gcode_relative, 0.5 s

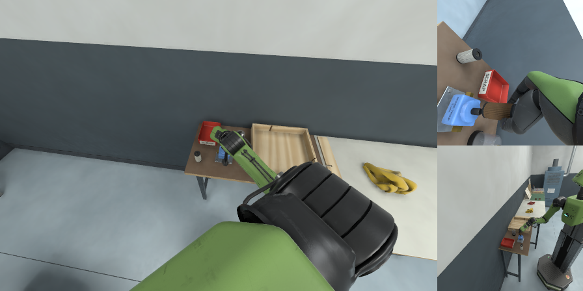R 465 -316 1016, 23 -59 -78, 93 36 0, 16, tips 15 24 124, 15 65 126, 7 44 63, -11 42 56. Head -34 54. Camera 109 -42 1582, 48 -33 -81, -57 -82 0

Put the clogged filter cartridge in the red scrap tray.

G91 G1 X95.7 Y-12.2 Z-24.6 A-0.1 B-0.2 C0.5 S0.5
